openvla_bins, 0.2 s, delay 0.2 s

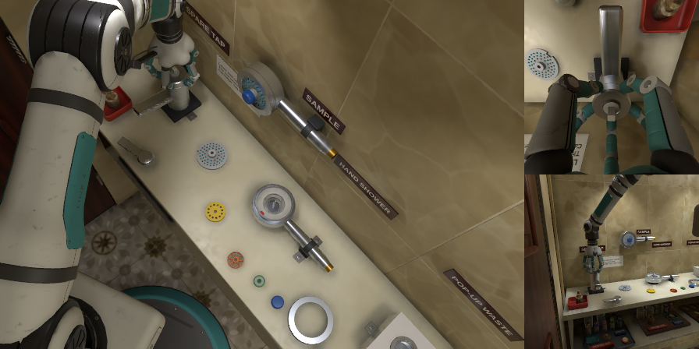R -219 -252 1112, -10 39 91, 22 -89 40, 52, tips 0 -34 146, 32 -11 146, 20 27 146, -20 28 146, -32 -11 146. Camera 1073, 10 -39 -92

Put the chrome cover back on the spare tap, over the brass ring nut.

128 129 128 128 128 128 80 128 114 134 146 121 138 140 144 137 116 144 138 109 122 138
